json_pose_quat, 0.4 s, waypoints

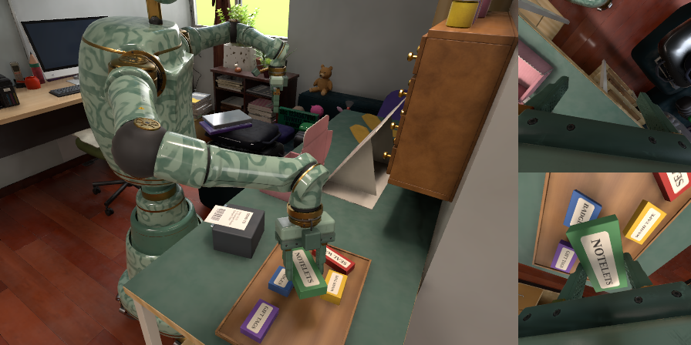R 459 -526 109, 6 -20 -98, 97 22 1, 57. L 438 263 197, 0 0 -100, 0 100 0, 110. Base. Camera 348 -989 629, 2 86 -52, 100 -1 2
{"right": {"position": [0.459, -0.526, 0.109], "rotation": [0.087, 0.620, 0.777, -0.062], "gripper": 0.057}, "left": {"position": [0.438, 0.263, 0.197], "rotation": [0.001, 0.000, -1.000, 0.000], "gripper": 0.110}, "base": [0.000, 0.000, 0.000]}

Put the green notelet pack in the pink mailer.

{"right": {"position": [0.406, -0.401, 0.130], "rotation": [0.095, 0.436, 0.894, -0.040], "gripper": 0.047}, "left": {"rotation": [0.000, 0.000, -1.000, 0.000]}}
